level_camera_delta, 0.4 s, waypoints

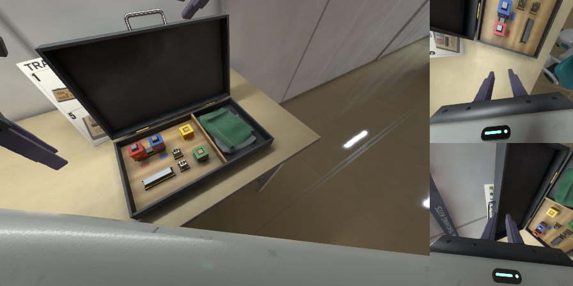R -68 81 451, -67 62 40, 35 74 -57, 26. L -356 272 157, 0 100 0, 82 0 -58, 40. Base. Head 6 54. Camera 1267, 0 81 58, 100 0 0

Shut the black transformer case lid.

R484499507502500501500 L475502486500497500500 B500500500
